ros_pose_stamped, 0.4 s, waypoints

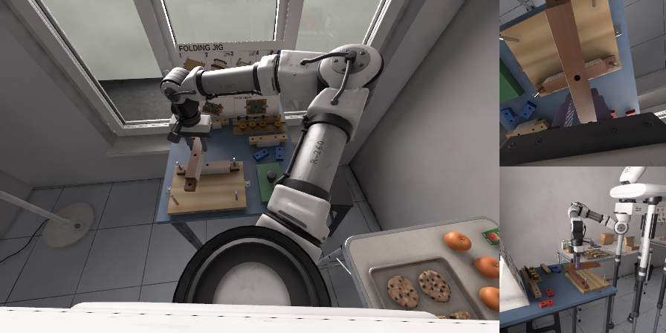R 661 182 128, 1 1 -100, 2 100 1, 32. Base. Head 1 55. Camera 242 2 618, 58 1 -82, 2 -100 0
pose: {position: {x: 0.6614, y: 0.1820, z: 0.1281}, orientation: {x: 0.010, y: 1.000, z: 0.004, w: 0.003}}
gripper: {position: 0.0321}
base: {forward: 0.0000, left: 0.0000, turn_left: 0.000}
head: {pan: 0.022, tilt: 0.958}

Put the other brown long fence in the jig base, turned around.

pose: {position: {x: 0.5972, y: 0.1857, z: 0.1279}, orientation: {x: -0.347, y: 0.938, z: 0.001, w: 0.000}}
gripper: {position: 0.0180}
base: {forward: 0.0000, left: 0.0001, turn_left: 0.000}
